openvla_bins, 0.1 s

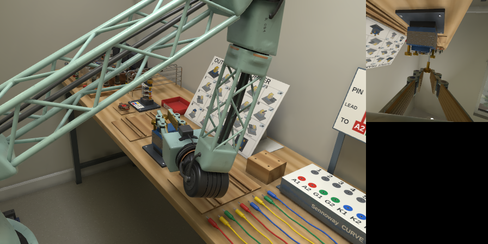R -56 -16 1055, -33 -46 83, -94 11 -31, 23. Camera 639, 5 -89 -45

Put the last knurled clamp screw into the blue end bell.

128 130 129 128 128 128 27
